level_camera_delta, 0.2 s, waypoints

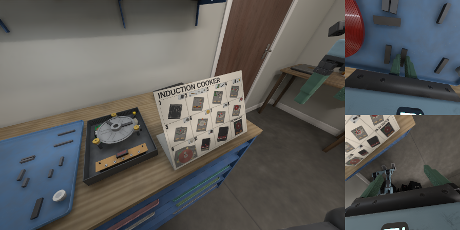R 380 154 251, 0 100 0, 99 0 13, 110. L -511 429 32, 0 100 0, 90 0 44, 13. Base. Camera 1309, 0 65 76, 100 0 0

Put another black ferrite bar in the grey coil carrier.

L501478500500500500487 B500500500
